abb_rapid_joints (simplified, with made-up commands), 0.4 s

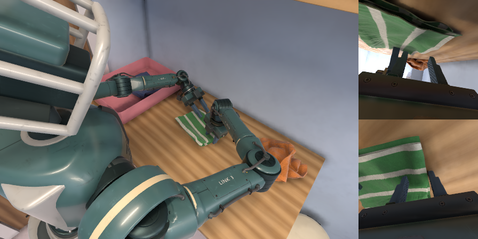R joints 77 21 -92 75 -99 74 71, 532 -68 778, 4 10 -99, -27 -96 -11, 45. L joints 64 15 -63 37 -65 71 93, 607 45 806, -3 -81 -58, 100 -3 0, 45. Torso joints 331. Base. Camera 19 -340 1475, 50 47 -72, 70 -72 2
T_ROB_R: MoveAbsJ [76.9,20.7,-92.0,74.8,-98.6,74.4,70.7], v10, fine, tool0;
T_ROB_R: g_MoveTo 44.7;
T_ROB_L: MoveAbsJ [64.2,15.0,-63.4,37.3,-65.0,71.3,92.7], v10, fine, tool0;
T_ROB_L: g_MoveTo 44.7;
Set_torso [331.0];
Set_base [0.0,0.0,0.0];

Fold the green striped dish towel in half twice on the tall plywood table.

T_ROB_R: MoveAbsJ [76.5,19.7,-92.2,73.3,-98.7,74.2,70.4], v20, fine, tool0;
T_ROB_R: g_MoveTo 33.2;
T_ROB_L: MoveAbsJ [64.3,14.9,-63.3,37.0,-65.0,71.4,92.5], v10, fine, tool0;
Set_base [-0.1,0.0,0.0];
